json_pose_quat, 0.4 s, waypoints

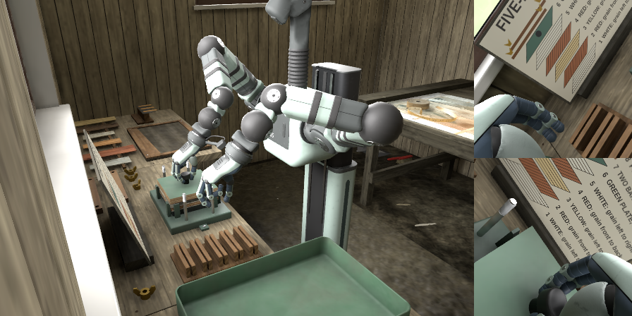R 463 4 104, -2 -7 -100, 100 2 -3, 16, tips 13 23 104, 19 52 105, 5 51 105, -9 36 47. L 477 292 177, -1 0 -100, -98 18 1, 32, tips 13 -17 104, 20 -62 105, 5 -62 105, -8 -34 55. Base. Camera 757 994 611, -40 -83 -40, -90 44 -3
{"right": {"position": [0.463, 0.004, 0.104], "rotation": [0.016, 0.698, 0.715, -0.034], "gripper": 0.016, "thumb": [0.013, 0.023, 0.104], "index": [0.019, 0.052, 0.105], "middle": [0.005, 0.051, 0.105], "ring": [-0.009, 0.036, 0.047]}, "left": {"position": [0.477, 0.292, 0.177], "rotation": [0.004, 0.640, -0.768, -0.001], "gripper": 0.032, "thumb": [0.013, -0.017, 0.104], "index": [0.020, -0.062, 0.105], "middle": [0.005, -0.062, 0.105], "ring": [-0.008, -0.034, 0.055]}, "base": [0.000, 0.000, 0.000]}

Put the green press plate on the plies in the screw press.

{"right": {"position": [0.463, 0.004, 0.094], "gripper": 0.001, "thumb": [0.012, 0.027, 0.103], "index": [0.019, 0.050, 0.104], "middle": [0.005, 0.049, 0.104]}, "left": {"position": [0.477, 0.291, 0.178], "gripper": 0.031, "thumb": [0.013, -0.018, 0.104], "index": [0.019, -0.061, 0.105], "middle": [0.005, -0.061, 0.105], "ring": [-0.008, -0.034, 0.054]}}
